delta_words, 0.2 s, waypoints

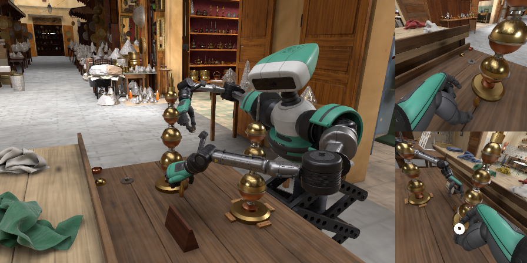R -19 360 1261, 36 91 -19, -46 0 -89, 10, tips 15 29 124, 15 64 125, 7 45 63, -10 43 56, -22 42 51. L -56 484 989, 7 82 56, 99 -1 -11, 41, tips 15 -8 125, 15 -85 125, 7 -43 74, -10 -40 66, -22 -39 59. Base. Camera 578, 1 29 96, 100 -2 0

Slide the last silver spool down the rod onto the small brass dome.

R right 44 up 33 near 16 ccw 2 tipright 1 close 10t501511497i501489497m500499501r500500500l501499501 L left 2 down 3 away 3 tipaway 0 close 1t500500500i500500500m500500499r500500500l500500500 B500500500
